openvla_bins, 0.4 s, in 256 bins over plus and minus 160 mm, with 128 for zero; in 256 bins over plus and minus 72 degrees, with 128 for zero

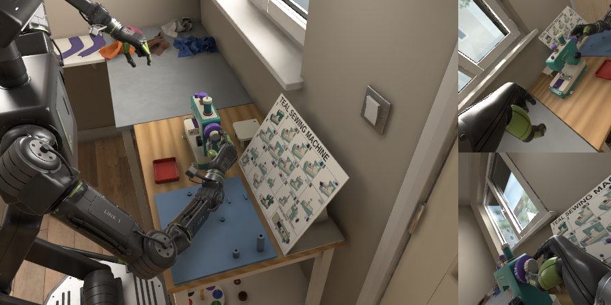R -43 -50 1241, -30 -61 73, 81 -56 -14, 14, tips 15 26 124, 15 66 125, 7 44 68, -10 40 61, -21 40 55. L -331 -337 1455, 18 77 62, -97 6 22, 29, tips 15 -16 124, 15 -77 125, 6 -43 74, -10 -40 66, -21 -39 60. Base. Camera 930, -1 -77 -64

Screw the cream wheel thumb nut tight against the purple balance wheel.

128 128 129 108 87 176 1 128 128 128 128 128 128 128 128 127 128 128 127 128 128 127 128 128 128 128 128 128 76 128 128 128 128 128 128 128 128 128 128 128 128 128 128 128 128 128 128
